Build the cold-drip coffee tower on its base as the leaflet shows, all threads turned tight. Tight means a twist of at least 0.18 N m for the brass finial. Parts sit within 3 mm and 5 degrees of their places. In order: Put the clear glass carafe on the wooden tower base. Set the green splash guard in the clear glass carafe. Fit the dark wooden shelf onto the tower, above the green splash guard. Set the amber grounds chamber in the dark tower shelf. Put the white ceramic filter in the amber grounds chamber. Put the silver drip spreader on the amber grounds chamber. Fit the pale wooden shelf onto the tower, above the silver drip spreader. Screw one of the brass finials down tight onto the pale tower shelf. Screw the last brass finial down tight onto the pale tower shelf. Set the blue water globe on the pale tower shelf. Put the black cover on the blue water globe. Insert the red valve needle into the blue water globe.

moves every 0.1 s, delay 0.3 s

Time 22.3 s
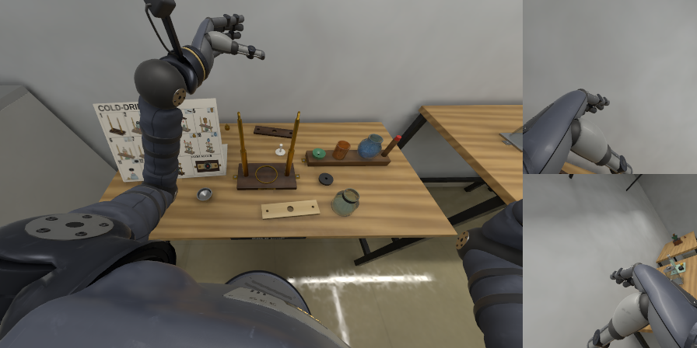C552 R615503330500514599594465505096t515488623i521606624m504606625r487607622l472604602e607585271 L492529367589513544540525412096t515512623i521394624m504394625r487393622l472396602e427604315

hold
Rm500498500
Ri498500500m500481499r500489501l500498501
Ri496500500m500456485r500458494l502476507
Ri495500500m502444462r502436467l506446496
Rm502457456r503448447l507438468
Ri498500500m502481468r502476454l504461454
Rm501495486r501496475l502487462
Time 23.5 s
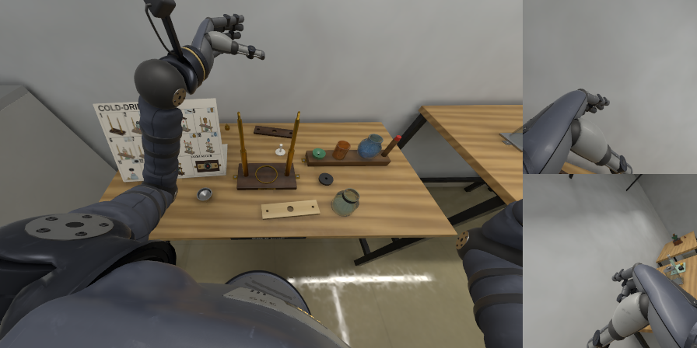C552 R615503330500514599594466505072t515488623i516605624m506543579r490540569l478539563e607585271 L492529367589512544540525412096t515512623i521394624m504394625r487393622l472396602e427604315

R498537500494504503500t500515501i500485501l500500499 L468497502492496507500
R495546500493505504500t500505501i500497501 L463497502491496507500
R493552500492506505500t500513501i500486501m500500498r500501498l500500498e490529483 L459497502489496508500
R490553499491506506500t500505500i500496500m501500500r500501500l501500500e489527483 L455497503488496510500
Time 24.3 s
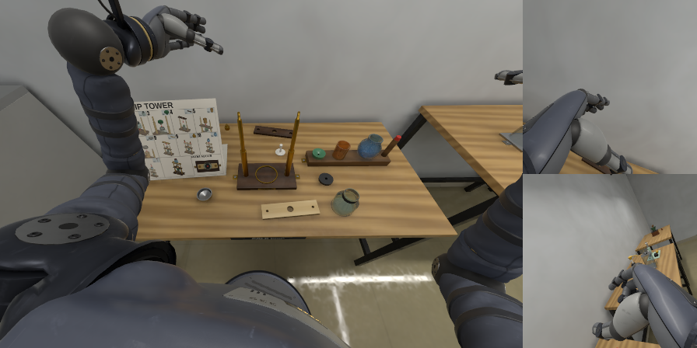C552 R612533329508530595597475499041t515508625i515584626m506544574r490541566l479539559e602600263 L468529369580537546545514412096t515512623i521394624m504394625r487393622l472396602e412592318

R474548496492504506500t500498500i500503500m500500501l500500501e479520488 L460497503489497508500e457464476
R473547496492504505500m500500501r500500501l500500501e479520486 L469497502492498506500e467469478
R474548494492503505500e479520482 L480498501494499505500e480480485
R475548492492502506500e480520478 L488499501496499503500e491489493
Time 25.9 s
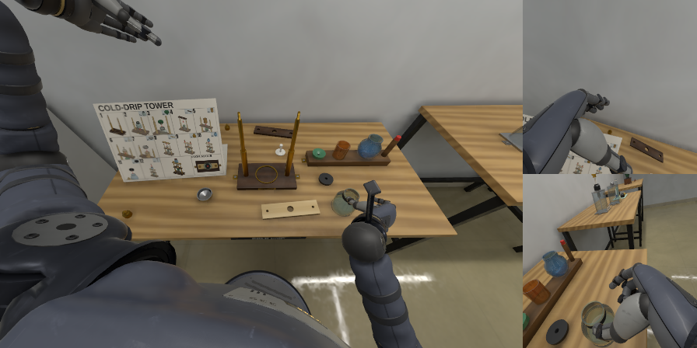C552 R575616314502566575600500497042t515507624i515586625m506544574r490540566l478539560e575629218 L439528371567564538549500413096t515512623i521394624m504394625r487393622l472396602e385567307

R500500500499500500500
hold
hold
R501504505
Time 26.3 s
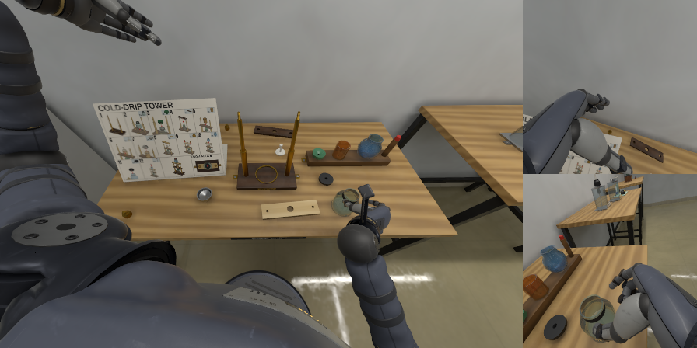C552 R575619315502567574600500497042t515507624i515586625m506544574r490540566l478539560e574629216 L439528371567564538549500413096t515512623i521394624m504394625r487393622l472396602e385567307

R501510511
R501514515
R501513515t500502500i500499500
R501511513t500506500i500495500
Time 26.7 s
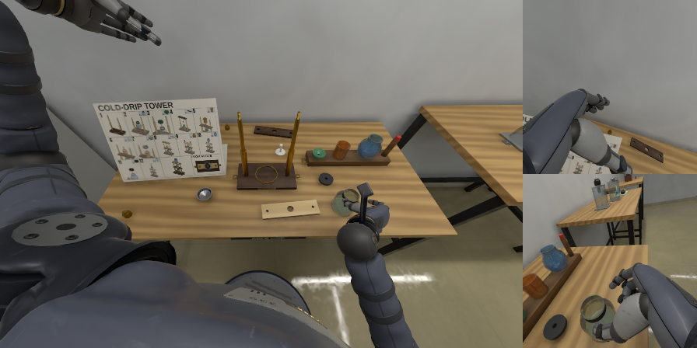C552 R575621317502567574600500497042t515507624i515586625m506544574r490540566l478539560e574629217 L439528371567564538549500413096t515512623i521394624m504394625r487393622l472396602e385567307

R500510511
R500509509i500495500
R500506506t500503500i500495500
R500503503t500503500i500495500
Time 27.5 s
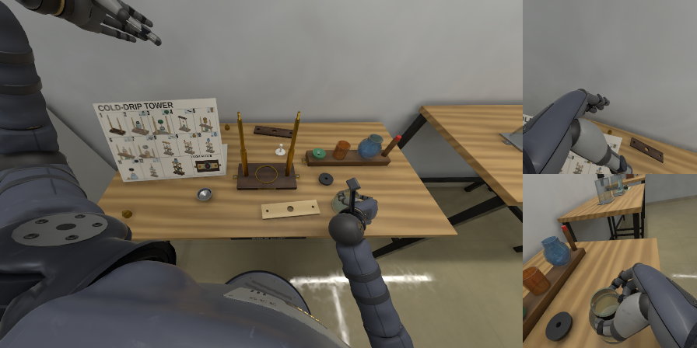C552 R575628324502567574600500497031t515514624i515577625m506544574r490540566l478539560e573629220 L439528371567564538549500413096t515512623i521394624m504394625r487393622l472396602e385567307

Rt502525495i503475494
Rt502527494i503474493m500500497r500500497l501500497
Rt502528493i503472492m500500497r500500497l501500498
Rm500500497r500500497l500500498
R499492501500499500500m500500497r500500497l500500498e504499505
R497481502500498500500m500500497r500500497l500500498e503498511
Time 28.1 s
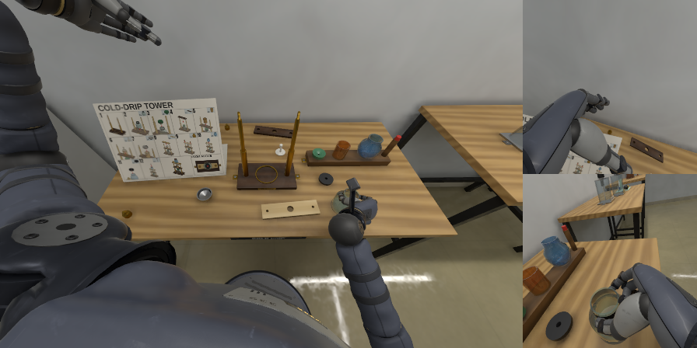C552 R575628324502567574600500497028t515517624i515575625m506544571r490540563l479540557e573629220 L439528371567564538549500413096t515512623i521394624m504394625r487393622l472396602e385567307

R490473505500496500500e499499517
R480472508500493501500m500500497r500501497l500501498e495499522
R470473513500490500500e493499525
R463475517500487500500e491498528
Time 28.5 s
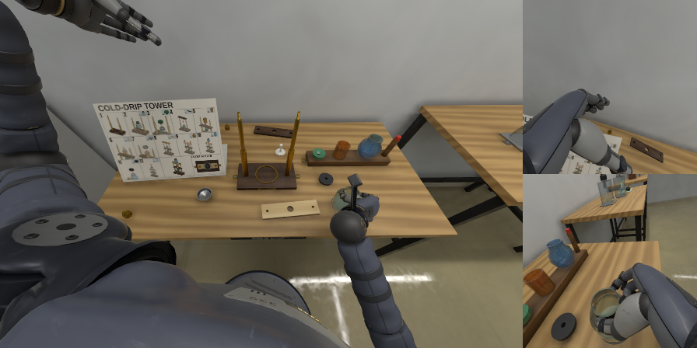C552 R574623325501567574600500500027t515517624i515575625m506544567r490540560l479540555e573629222 L439528371567564538549500413096t515512623i521394624m504394625r487393622l472396602e385567307

R459478518500485500500m500501498r499501499l500501498e489497528
R456482517500485500500e488497526
R454485516500485500500e487496524
R453487514501485500500r500501499e486496521
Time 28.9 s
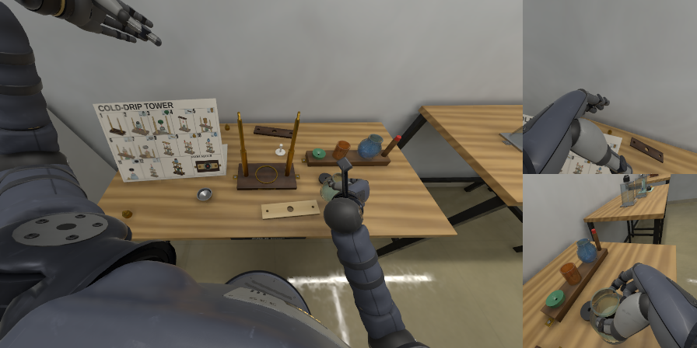C552 R560612331488567573599500516027t515517624i515575625m506544564r490541557l478541553e570629233 L439528371567564538549500413096t515512623i521394624m504394625r487393622l472396602e385567307

R452491511501485500500e486496518
R450494509500485501500e485497515
R450497507500486501500e487495515
R450499506500487500500e499491521
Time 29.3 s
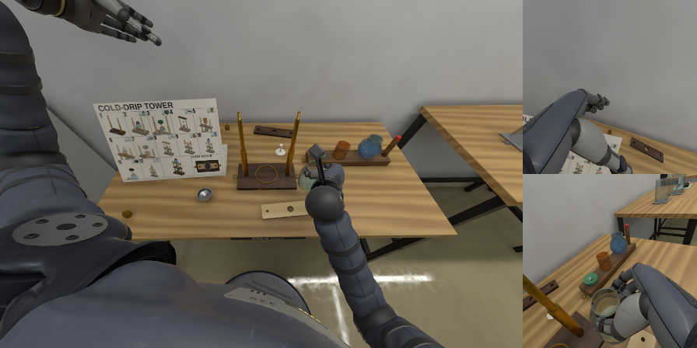C552 R539606338473567569593499537028t515517624i515575625m506545563r490542557l478541551e565627244 L439528371567564538549500413096t515512623i521394624m504394625r487393622l472396602e385567307

R450501507500489500500e508486530
R451505510500491500500e509481535
R461509517500498500500e502480535
R475513525500506501500e494480532
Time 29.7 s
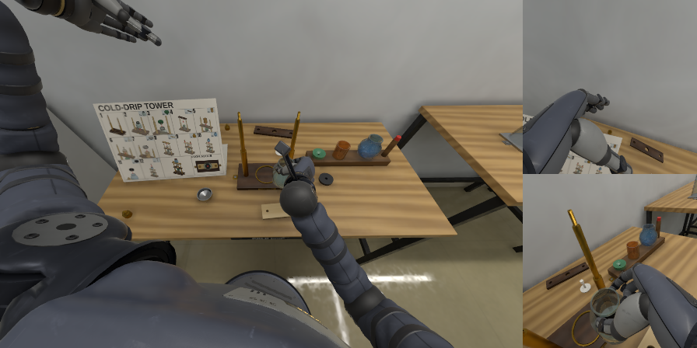C552 R517605341460567562584500555028t515517624i515575625m506545563r490542556l478541551e560624252 L439528371567564538549500413096t515512623i521394624m504394625r487393622l472396602e385567307

R490516528500513501500e493480529
R502516526500516500500e495480525
R508516522500515500500e497483520
R508516517500511500500e499487515
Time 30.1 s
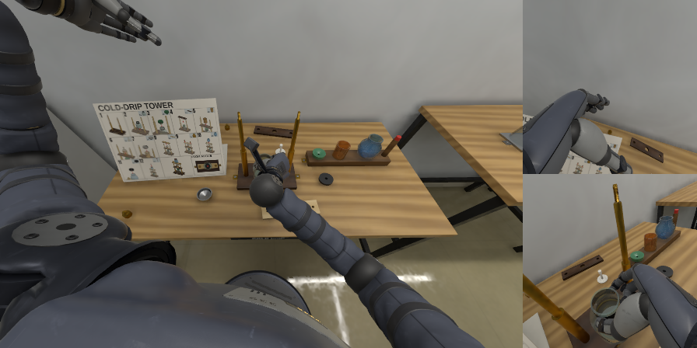C552 R502610349460567563584500554028t515517624i515575625m506545563r490542556l478541551e561616266 L439528371567564538549500413096t515512623i521394624m504394625r487393622l472396602e385567307

R505514510500507500500e500491510
R502510505500504500500e502494506
R501506501e502497503
hold
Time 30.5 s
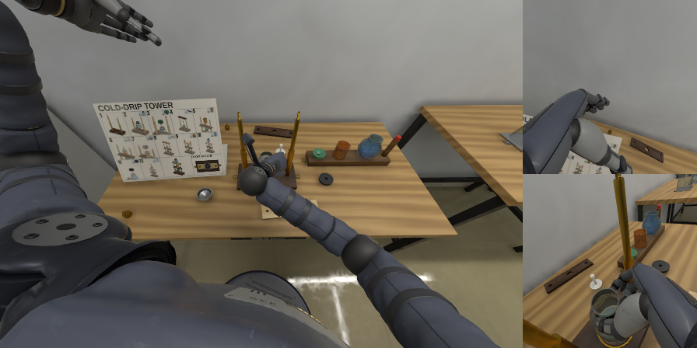C552 R505617358474567569593500536028t515517624i515575625m506545563r490542556l478541551e559609275 L439528371567564538549500413096t515512623i521394624m504394625r487393622l472396602e385567307

hold
hold
hold
R499502499e502499501
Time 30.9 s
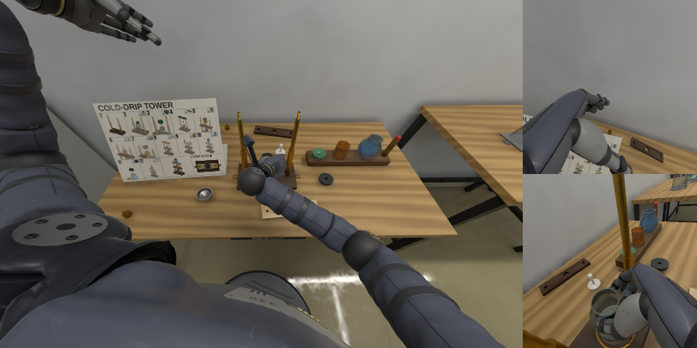C552 R505619359475567570594500534028t515517624i515575625m506545563r490542556l478541551e559607277 L439528371567564538549500413096t515512623i521394624m504394625r487393622l472396602e385567307

R499505499501500501500e504498502
R500506499502500501500e505497502
R500505500e505496502
R500504500e504495504
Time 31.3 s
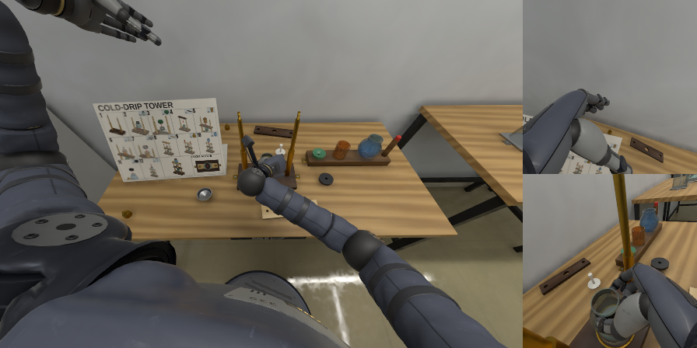C552 R505620359475567570594500534028t515517624i515575625m506545563r490542556l478541551e560607277 L439528371567564538549500413096t515512623i521394624m504394625r487393622l472396602e385567307

R501504500e504496504
Re503498502
hold
R500500499
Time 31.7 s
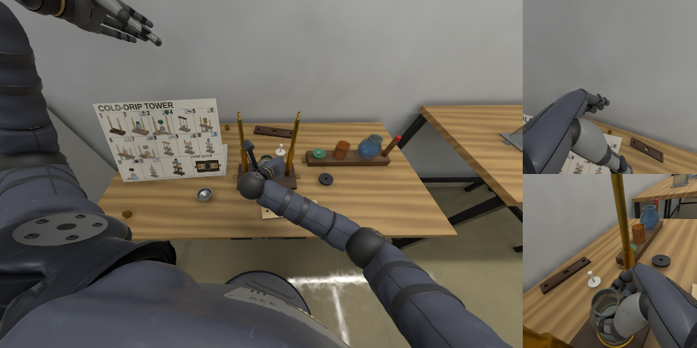C552 R505623359475566571594500534028t515517624i515575625m506545563r490542556l478541551e562605278 L439528371567564538549500413096t515512623i521394624m504394625r487393622l472396602e385567307

hold
Rt502521496i503479495
Rt500507499i501493499e502497502
Rt500499500i500501500
Rt500498500i500502500e504494505
Rt500497500i500503500
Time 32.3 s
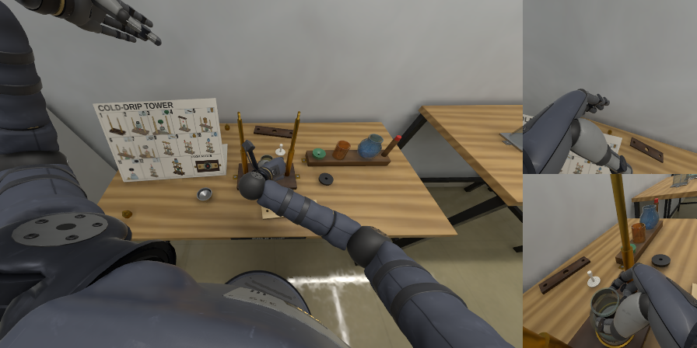C552 R505623359475566571594500534028t515517624i515576625m506545563r490542556l478541551e562605279 L439528371567564538549500413096t515512623i521394624m504394625r487393622l472396602e385567307

Rt500496500i500504500
R500499499t500493500i500507500m500499505r500500503l500499501e502496503
R503492492t500495500i500505500m500498507r500499504l501498505e509492505
R505485483m500498508r500498507l500499504e515490506
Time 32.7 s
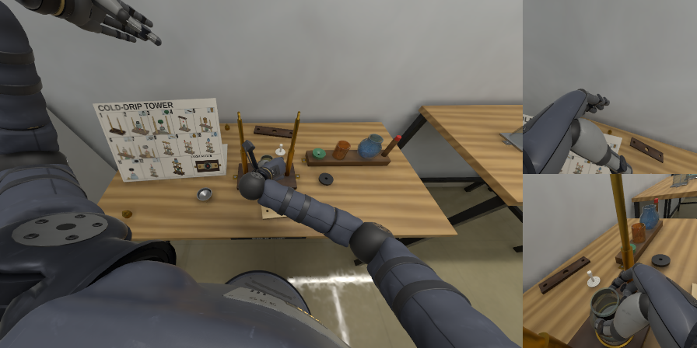C552 R505623359475566571594500534033t515514624i515578625m506545563r490542556l478541551e563603280 L439528371567564538549500413096t515512623i521394624m504394625r487393622l472396602e385567307

R504485475500499500500t500495500i500506500m500500506l500499503e513495502
R502490471501499500500m500501504r500500504l500500502e511501496
R507501473r500500502e512510488
R517510480502500500500m500500502r500500502l501500502e516518479
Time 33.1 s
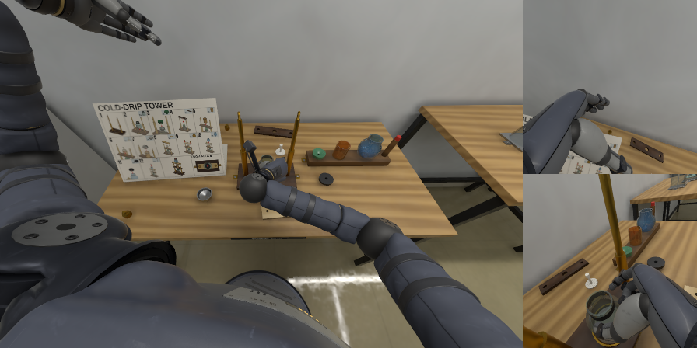C552 R506619354474566571594500534040t515509624i515584625m506543571r490541562l478540555e567600282 L439528371567564538549500413096t515512623i521394624m504394625r487393622l472396602e385567307

R532510492501501500500r500500502
R544504504500503500500l500500502
R549502511500504500500r500500501l500500502
R549501514499504500500e533493490
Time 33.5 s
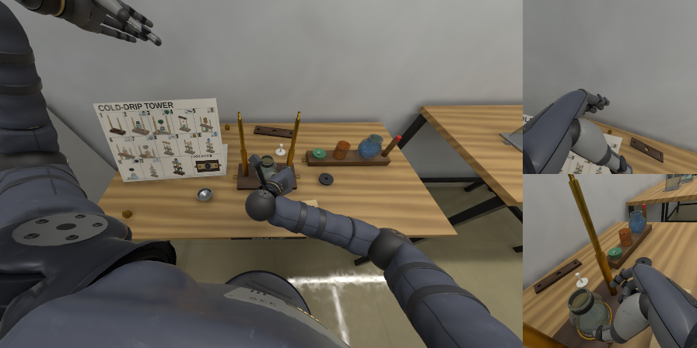C552 R511620344474564572594499535047t515504624i515589625m506543574r490540565l478540557e573604277 L439528371567564538549500413096t515512623i521394624m504394625r487393622l472396602e385567307

R548501516499506500500e529491492
R547502518500508500500e522492493
R544505523500510500500e513494497
R541507527500512500500e505495502
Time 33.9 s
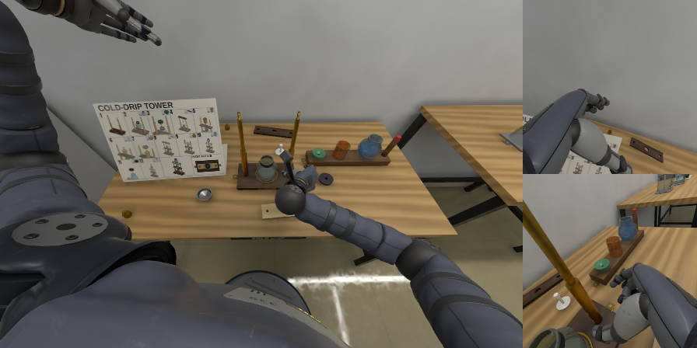C552 R532621349478565573596500529047t515504624i515589625m506543574r490540566l478539559e587604271 L439528371567564538549500413096t515512623i521394624m504394625r487393622l472396602e385567307

R536508530500514500500e496496507
R531510531501514500500e489496511
R523510527501511500500
R516509521500508500500
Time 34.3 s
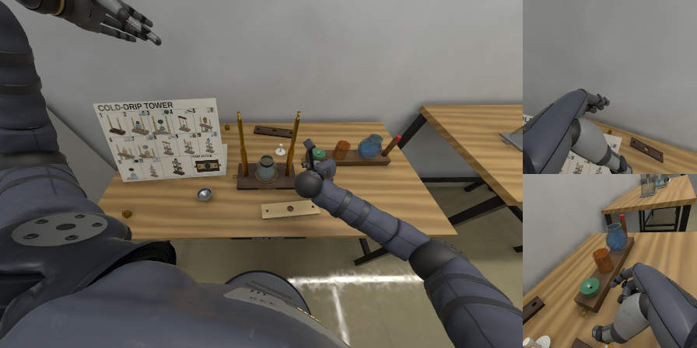C552 R552623360490565575599500514047t515504624i515589625m506543574r490540566l478539559e593601270 L439528371567564538549500413096t515512623i521394624m504394625r487393622l472396602e385567307

R508507514500505500500
R503504508
R501502503
hold
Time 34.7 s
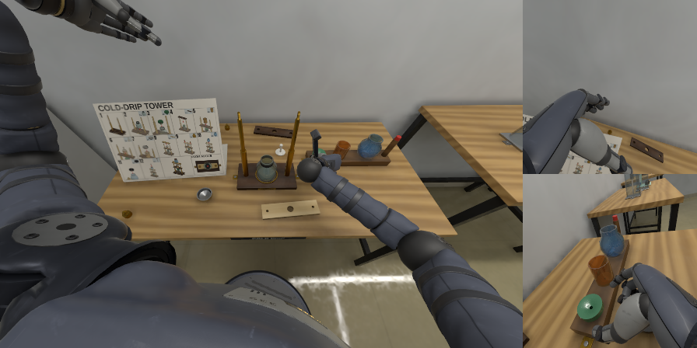C552 R561627371501565576600500499047t515504624i515589625m506543574r490540566l478539559e588599274 L439528371567564538549500413096t515512623i521394624m504394625r487393622l472396602e385567307

hold
R500506507
R500512514
R500513516
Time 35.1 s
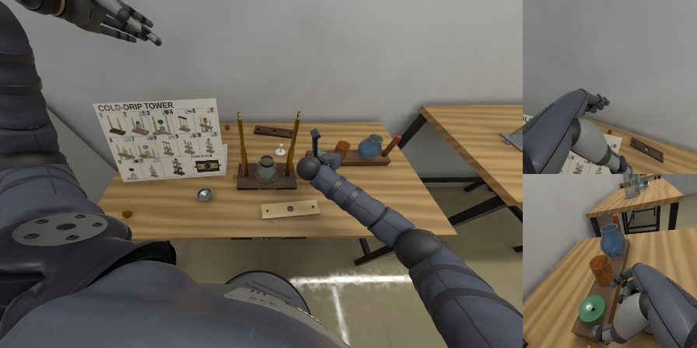C552 R562628372502564577600500498047t515504624i515589625m506543574r490540566l478539559e586599275 L439528371567564538549500413096t515512623i521394624m504394625r487393622l472396602e385567307

R500511514t500504500i500495500
R501509512t500505500i500494500
R500508511t500505500
R500507508t500504500i500494500
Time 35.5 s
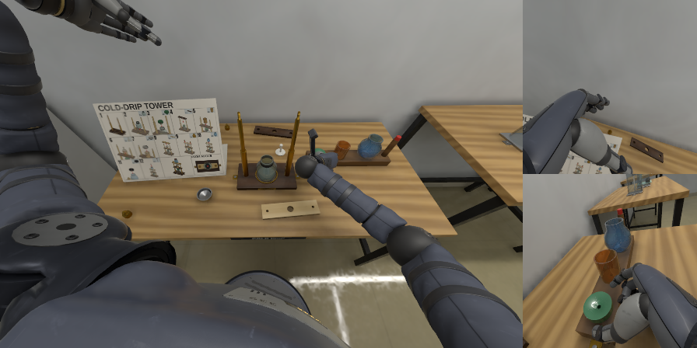C552 R562633377502564576600500498047t515504624i515589625m506543574r490540566l478539559e583600277 L439528371567564538549500413096t515512623i521394624m504394625r487393622l472396602e385567307

R500504505t500504500i500495500
R501502502t500504500i500495500
Rt500504500i500501500
R500500500t501500500i500499500
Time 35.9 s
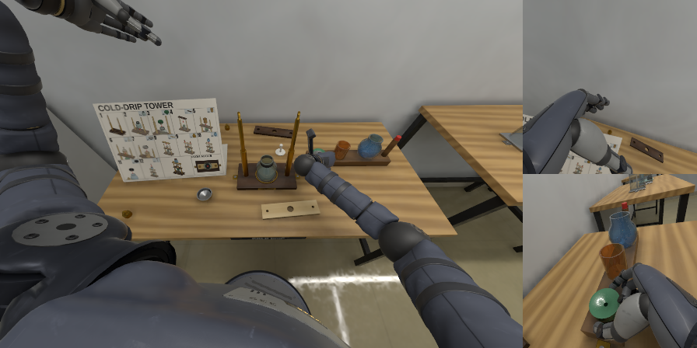C552 R561636382502564577600500498038t515510624i515582625m506543574r490540566l478539559e579599279 L439528371567564538549500413096t515512623i521394624m504394625r487393622l472396602e385567307

Rt501505500i501493500m500500499r500500499l501500499
Rt501510499i501487499m500500497r500500497l501500497
Rt501514498i502485498
Ri501487498m500500497r500500497
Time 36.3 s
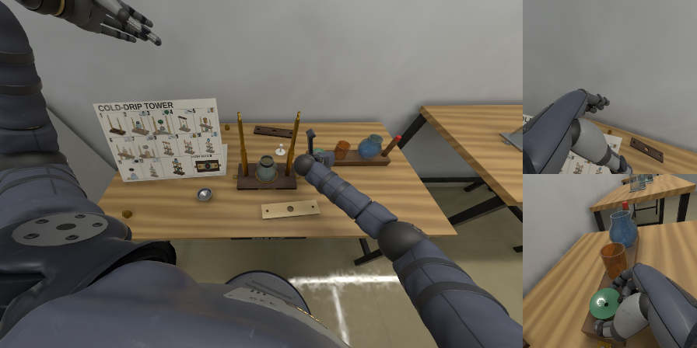C552 R562637382502564577600500498035t515512624i515580625m506543574r490540566l479539559e578599279 L439528371567564538549500413096t515512623i521394624m504394625r487393622l472396602e385567307

Rt500516498i501485498m500500497r500500497l500500498
R500497500m500500497l500500498e503496502
R500487500m500500497r500500497l500500498
R499476498t502515499m500500497r500500497l500501498
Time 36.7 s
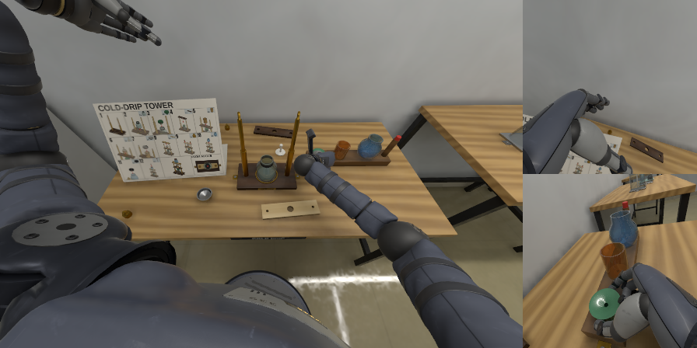C552 R562637382502564576600500498033t515513624i515578625m506543571r490540563l479540556e578599279 L439528371567564538549500413096t515512623i521394624m504394625r487393622l472396602e385567307

R496472490500499501500
R492475480500498501500m500500497r500501497l500501498
R486485468500496500500e517504488
R481494459500495500500e517508483
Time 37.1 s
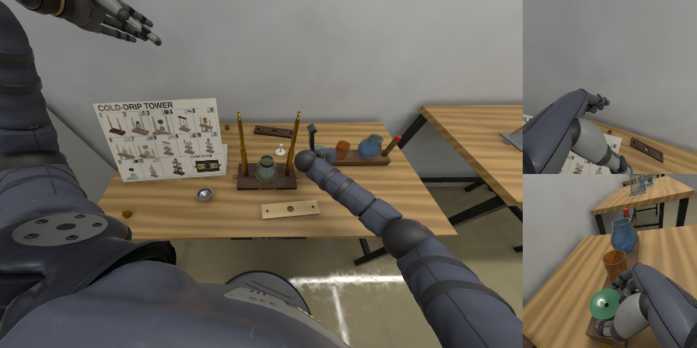C552 R561630381502564577600500498033t514513624i515578625m506543567r490540560l479540554e580597280 L439528371567564538549500413096t515512623i521394624m504394625r487393622l472396602e385567307

R478500454500494500500t501515498m500501498r500501499l500501499e514512481
R475502454500493500500e510513482
R470500458500491500500e502517482
R465496463500490500500m500501499r499501499l500500499e494519484
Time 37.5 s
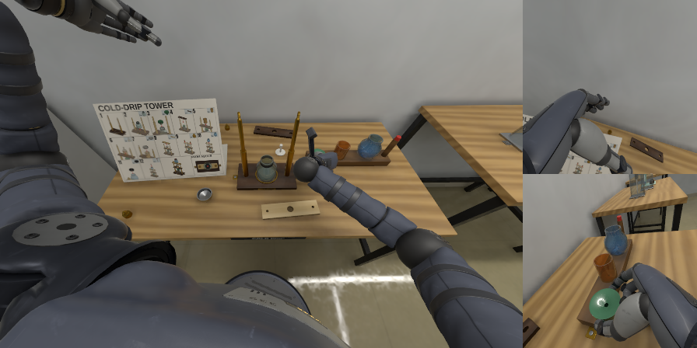C552 R555624367496564576600501504033t515513625i515578625m506543565r490541557l478541552e587599275 L439528371567564538549500413096t515512623i521394624m504394625r487393622l472396602e385567307

R459491470500489500500e490513492
R456486477500487500500e488505502
R454483485500487500500e486499510
R453481492500487500500e482497515
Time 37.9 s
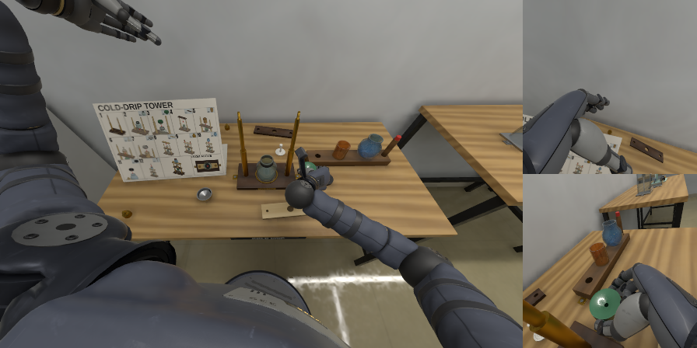C552 R541623349486565575598500518033t515513624i515578625m506545563r490542556l478542551e589606267 L439528371567564538549500413096t515512623i521394624m504394625r487393622l472396602e385567307

R454478499500488500500e477494518
R455478505500490500500e473492520
R463479519500496500500e469487524
R474483531500502500500e471476530
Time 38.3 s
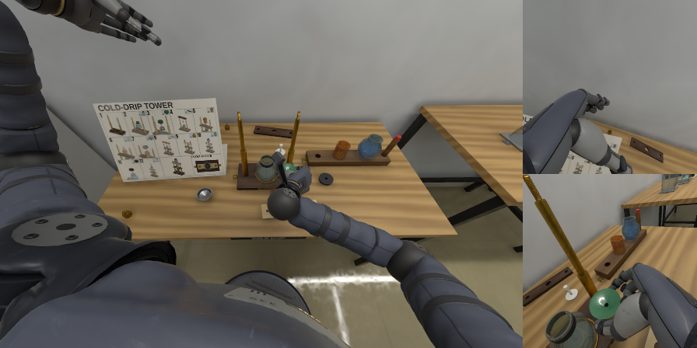C552 R520615344472564571593500536033t515513624i515578625m506545563r490542556l478542551e582606271 L439528371567564538549500413096t515512623i521394624m504394625r487393622l472396602e385567307

R485492532500506500500e479473528
R493501527500506500500e486478520
R499505516500504500500e493486511
R501506506500502500500e499492505
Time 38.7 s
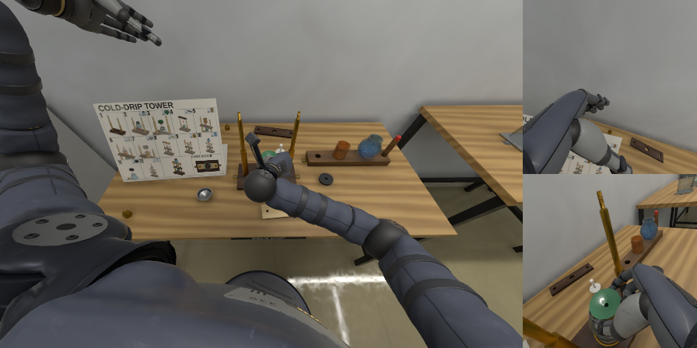C552 R506608353470565570592500539033t515513624i515578625m506545563r490542556l478542551e570600281 L439528371567564538549500413096t515512623i521394624m504394625r487393622l472396602e385567307

hold
hold
hold
R500503499
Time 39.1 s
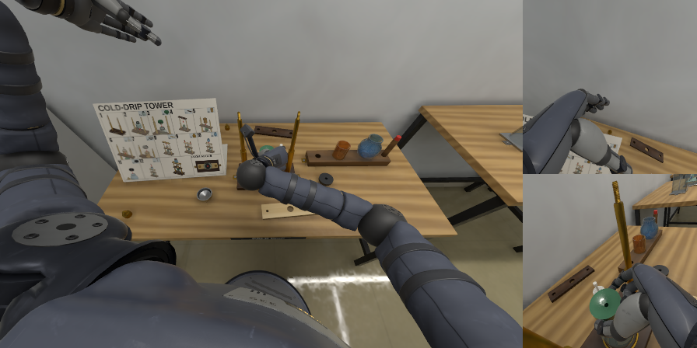C552 R505610359474565572594500534033t515513624i514578625m506545563r490542556l478542551e566593287 L439528371567564538549500413096t515512623i521394624m504394625r487393622l472396602e385567307

R500507499501500501500
R501509499
R501509500
R501510500
R500511500
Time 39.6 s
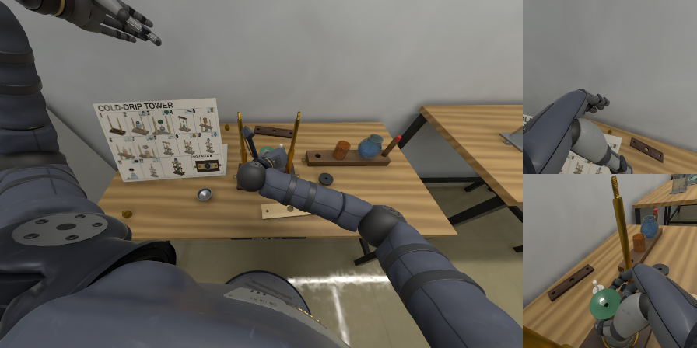C552 R505611359474564572594500534033t515513624i514578625m506545563r490542556l478542551e566594287 L439528371567564538549500413096t515512623i521394624m504394625r487393622l472396602e385567307

R500510499
R500507499
hold
hold
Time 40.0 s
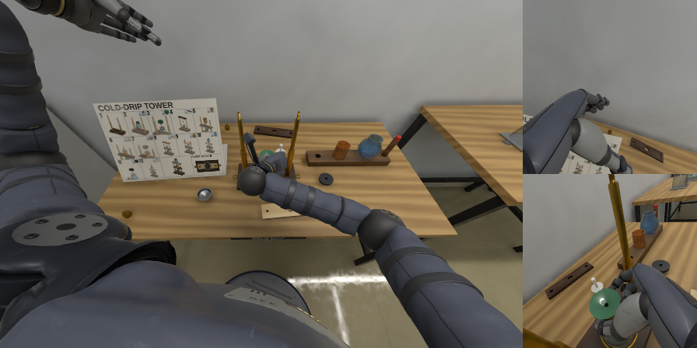C552 R505616359474564572594500534033t515513624i514578625m506545563r490542556l478542551e566597285 L439528371567564538549500413096t515512623i521394624m504394625r487393622l472396602e385567307

hold
R500501500t501508499i501492499
Rt499500500i500499500
Rt500498500i500502500
Rt500497500i500503500
Rt500497500i500504500
R501498499t500494500i500507500m500499503r500499502l500499501
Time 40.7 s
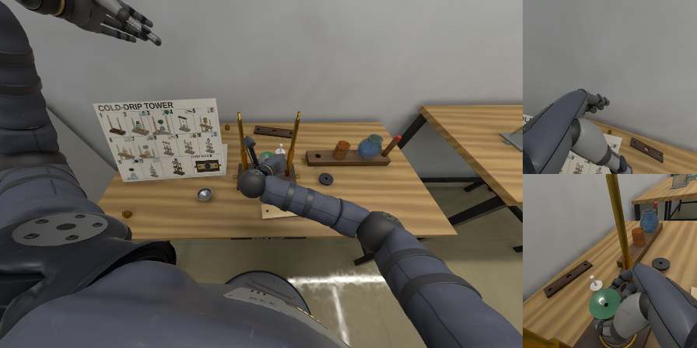C552 R505618359474564572594500534035t515512624i515579625m506545563r490542556l478542551e566597285 L439528371567564538549500413096t515512623i521394624m504394625r487393622l472396602e385567307

R504491490t500496500m500499506r501497503l501497503e507496501
R507483481r500499506l501498505
R507479475501496500500t500497500i500504500m500500506r500499504
R505478472502492500500m500500505r500500503
R504479472504487500500m500499505r500500502l500501503e528495495
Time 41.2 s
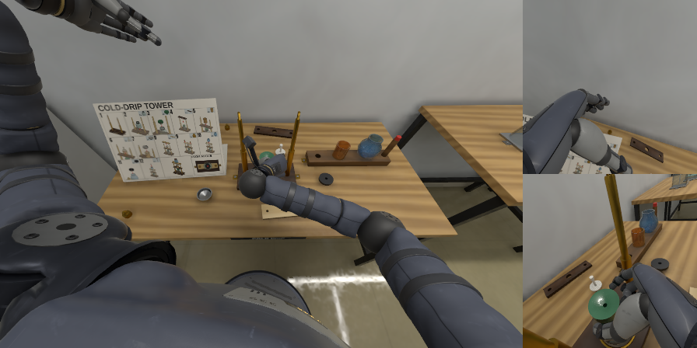C552 R506616357474564572594500534043t515507624i515586625m506544565r490541558l478540552e567596284 L439528371567564538549500413096t515512623i521394624m504394625r487393622l472396602e385567307

R506479475504485500500r500500502e534492494
R522478487503488500500m500500502r500500502e541488490
R539478500502493501500r500500502l500500501e547485485
R548480511501499501500r500500502e544484484
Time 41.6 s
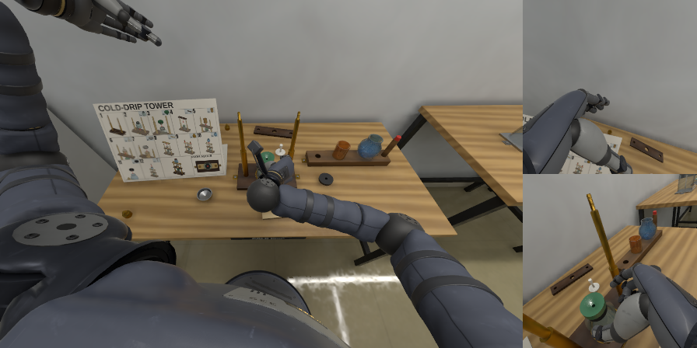C552 R508607345466562571590499544048t515504624i515590626m506544572r490540562l478539556e577595283 L439528371567564538549500413096t515512623i521394624m504394625r487393622l472396602e385567307

R550484516500504500500r500500502e535485486
R550484518499507500500l501499501e529485488
R549481517498507500500e525484489
R548476513498507500500e524482489
